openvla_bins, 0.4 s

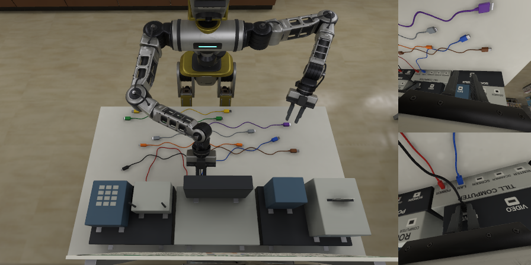R 8 182 942, 0 87 48, 100 2 -2, 12. L 401 -59 1010, -20 85 48, 93 32 -17, 28. Base. Camera 1864, -1 -44 -90

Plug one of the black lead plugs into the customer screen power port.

128 131 127 128 128 128 0 128 128 128 128 128 128 65 128 128 128
